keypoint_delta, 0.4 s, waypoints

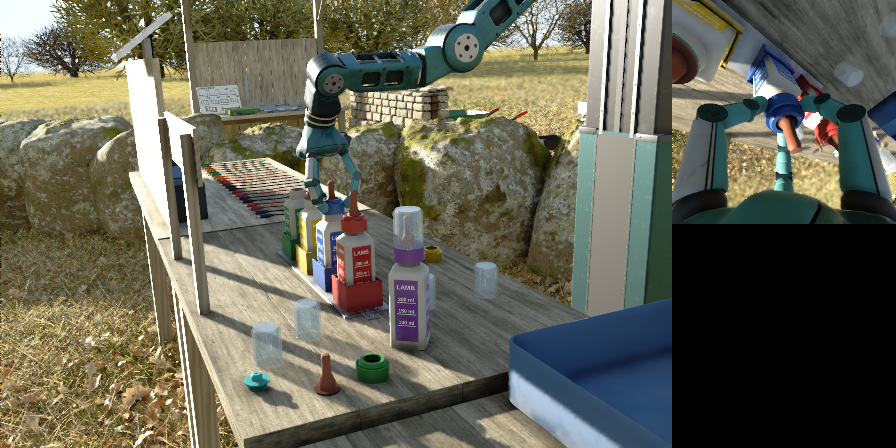R -22 279 1191, 12 97 -22, 47 -25 -85, 42, tips 0 -30 152, 26 15 152, -25 14 152. Base. Camera 1250, -1 26 97, 100 5 0

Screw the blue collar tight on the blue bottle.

R530500501492497485395503508t500520492i476485487m523487487 B500500500
